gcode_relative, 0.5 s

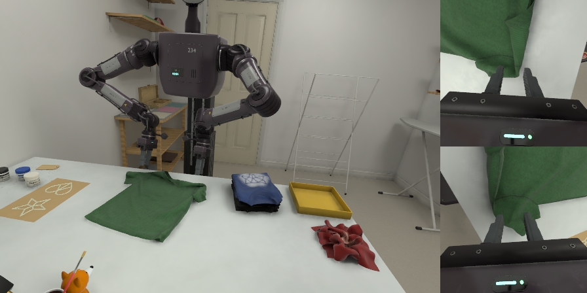R 232 -156 77, 32 0 -95, 95 0 32, 35. L 222 118 79, 31 0 -95, -95 -1 -31, 35. Base. Camera 1106 424 548, -91 -22 -34, -26 96 7

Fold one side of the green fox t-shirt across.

T1 G91 G1 X15.9 Y16.1 Z13.8 A-0.2 B3.2 C-0.1 S34.9
T2 G91 G1 X23.2 Y-16.2 Z11.9 A-0.3 B2.8 C-0.2 S34.7
